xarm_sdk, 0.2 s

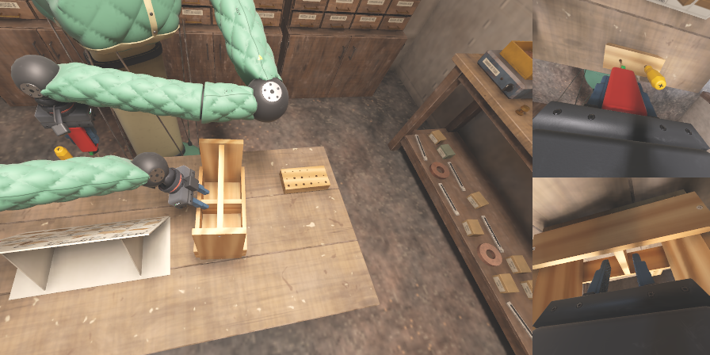R 605 -51 119, 31 49 -81, -85 52 0, 40. L 319 -259 233, 0 0 -100, -43 -90 0, 42. Base. Camera 950 -181 868, -35 39 -85, 58 80 13
right.set_servo_cartesian([604.8, -50.9, 118.7, -179.8, 35.6, -121.5])
right.set_gripper_position(306)
left.set_servo_cartesian([318.9, -258.8, 233.3, -180.0, 0.2, -25.5])
left.set_gripper_position(323)
base.move(0.0, 0.0, 0.0)

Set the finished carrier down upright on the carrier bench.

right.set_servo_cartesian([591.7, -71.8, 172.5, -179.8, 35.4, -121.4])
left.set_servo_cartesian([318.6, -258.9, 234.5, -180.0, 0.2, -25.5])
left.set_gripper_position(247)
